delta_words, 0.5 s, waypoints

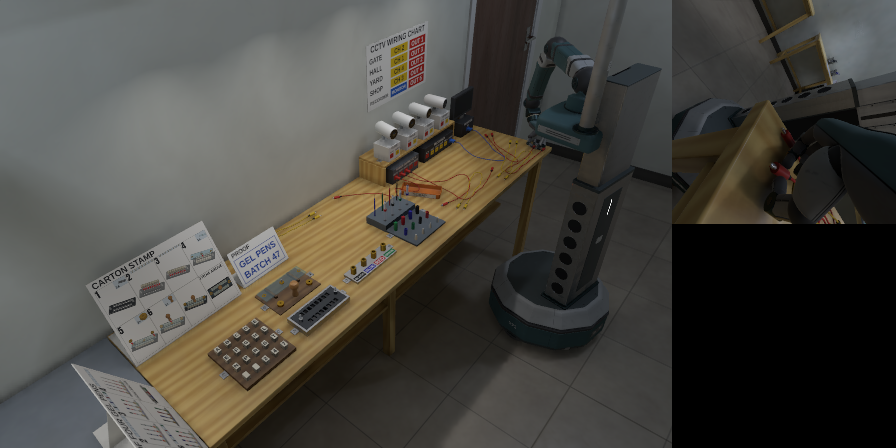R 927 1244 2250, -38 89 -25, 54 0 -84, 5, tips 18 32 106, 18 60 107, 6 44 74. Base. Camera 1243, -4 59 81, 100 6 0

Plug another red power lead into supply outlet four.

R right 0 tipaway 0 close 5t500505498i501495498m500500497
